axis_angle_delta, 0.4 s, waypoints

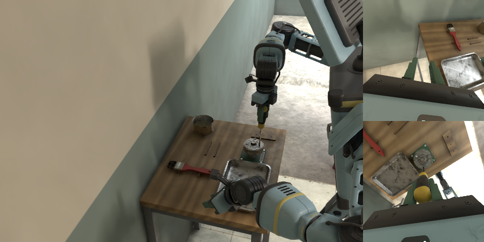R 345 -65 227, 0 0 -100, -37 -93 0, 29. L 438 368 179, 64 -30 -71, -42 -91 1, 31. Base. Camera 209 1133 1053, 30 -76 -57, -94 -33 -7

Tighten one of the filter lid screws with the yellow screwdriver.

right position: 0.3 0.2 -0.1; rotation: 0.00 0.00 -1.00 36.0; gripper: 0.1
left position: 0.0 0.0 0.0
base: 0.0 0.0 0.0
